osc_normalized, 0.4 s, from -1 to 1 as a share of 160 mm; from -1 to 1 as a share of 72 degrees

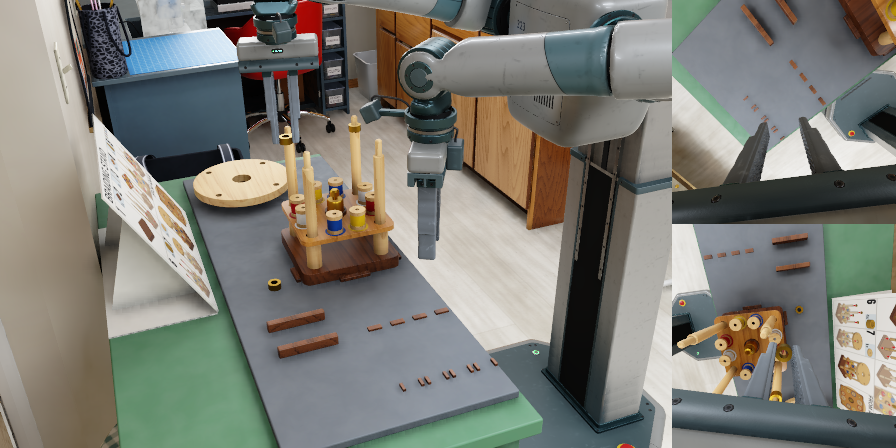R 658 68 296, 0 0 -100, 96 -27 0, 22. L 525 366 213, 0 0 -100, -51 -86 0, 45. Base. Camera 917 1204 749, -25 -84 -48, -95 31 -5

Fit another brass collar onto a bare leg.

[-0.092, 0.073, -0.083, 0.000, 0.000, 0.000, 0.74, -0.001, 0.002, 0.000, 0.000, 0.000, 0.000, 0.30, 0.000, 0.000, 0.000]
